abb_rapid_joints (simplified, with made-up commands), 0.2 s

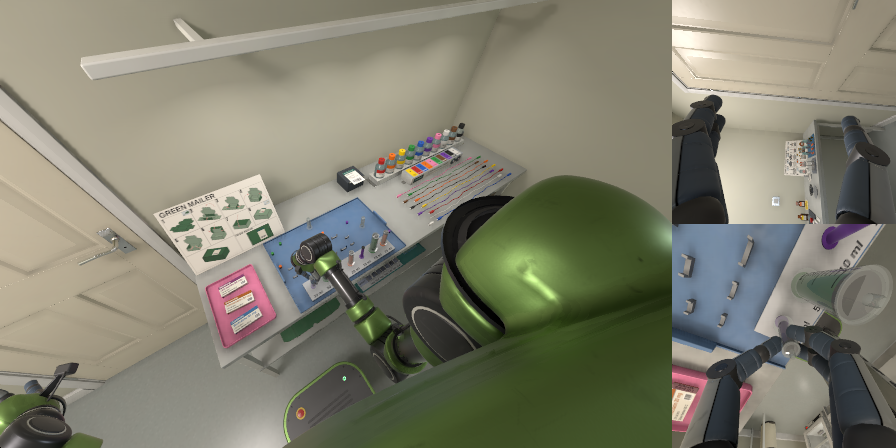R joints -5 -4 111 16 -79 151, 459 -163 96, -12 -7 -99, -81 -58 14, 5, tips 0 -9 142, 12 11 145, -12 15 146. L joints 34 -12 142 0 -80 0, 466 484 388, 83 56 0, 0 0 -100, 126, tips 0 75 145, 12 -74 147, -12 -74 147. Torso joints 750. Base. Head -33 52. Camera 93 -40 899, 52 -34 -78, -55 -84 0
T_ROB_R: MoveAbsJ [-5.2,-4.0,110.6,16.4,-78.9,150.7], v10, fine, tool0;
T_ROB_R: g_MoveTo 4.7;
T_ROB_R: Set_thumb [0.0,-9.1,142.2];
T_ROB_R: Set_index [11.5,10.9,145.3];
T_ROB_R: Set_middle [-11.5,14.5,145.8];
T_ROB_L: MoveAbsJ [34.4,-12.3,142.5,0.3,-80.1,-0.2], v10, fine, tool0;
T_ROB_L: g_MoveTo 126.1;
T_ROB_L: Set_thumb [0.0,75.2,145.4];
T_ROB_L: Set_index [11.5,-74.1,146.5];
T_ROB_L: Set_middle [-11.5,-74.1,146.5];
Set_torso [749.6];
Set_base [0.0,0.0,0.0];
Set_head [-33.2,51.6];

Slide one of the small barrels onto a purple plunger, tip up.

T_ROB_R: MoveAbsJ [-5.0,-4.1,110.8,16.6,-79.2,150.6], v10, fine, tool0;
T_ROB_R: g_MoveTo 0.0;
T_ROB_R: Set_thumb [0.0,-10.1,143.2];
T_ROB_R: Set_index [11.5,9.9,145.3];
T_ROB_R: Set_middle [-11.5,13.5,145.8];
T_ROB_L: MoveAbsJ [34.2,-12.2,142.5,0.2,-80.3,-0.1], v10, fine, tool0;
Set_base [0.1,0.0,0.0];
